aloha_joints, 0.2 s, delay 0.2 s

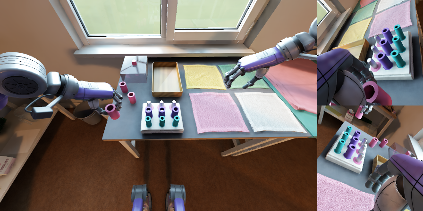R joints 102 72 -63 93 116 -79 -61, 486 -311 199, 0 0 -100, 20 98 0, 46, tips 15 17 125, 23 77 126, 6 77 125, -10 40 66. L joints 117 79 -92 135 84 -49 0, 398 178 159, 0 0 -100, -56 83 0, 31, tips 15 -23 124, 24 -68 126, 6 -68 125, -10 -43 56. Torso joints 345. Base. Head 0 55. Camera 181 0 493, 57 0 -82, 0 -100 0
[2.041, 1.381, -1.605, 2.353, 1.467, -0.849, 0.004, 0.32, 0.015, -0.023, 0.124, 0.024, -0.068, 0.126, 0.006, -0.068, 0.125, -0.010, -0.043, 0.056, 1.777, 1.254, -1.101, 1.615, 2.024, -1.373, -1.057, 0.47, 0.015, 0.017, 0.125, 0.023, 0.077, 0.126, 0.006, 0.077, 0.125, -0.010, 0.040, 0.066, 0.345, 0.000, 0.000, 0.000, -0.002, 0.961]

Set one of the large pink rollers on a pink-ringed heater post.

[2.091, 1.074, -1.626, 2.255, 1.268, -0.902, 0.381, 0.17, 0.016, -0.034, 0.122, 0.023, -0.061, 0.124, 0.006, -0.065, 0.123, -0.010, -0.042, 0.056, 1.779, 1.255, -1.100, 1.616, 2.024, -1.374, -1.057, 0.47, 0.015, 0.016, 0.125, 0.023, 0.077, 0.126, 0.006, 0.076, 0.125, -0.010, 0.041, 0.065, 0.344, 0.000, 0.000, 0.000, -0.005, 0.960]
